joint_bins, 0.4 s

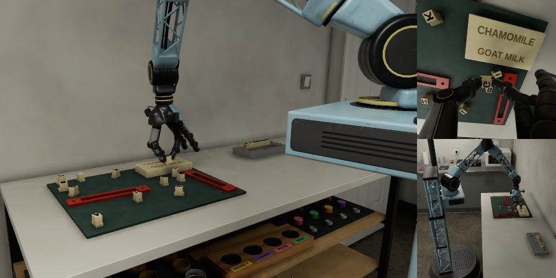R joints -27 52 -34 101 39 39 66, 733 14 95, -1 -6 -100, -6 -100 6, 18, tips 0 -21 176, 30 107 170, 0 20 178, -30 110 168. Torso joints 666. Base. Camera -106 765 395, 64 -74 -21, -75 -66 2

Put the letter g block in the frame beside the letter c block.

174 120 144 134 113 114 46 5 128 128 128 128 126 129 128 128 128 128 123 130 129 128 128 128
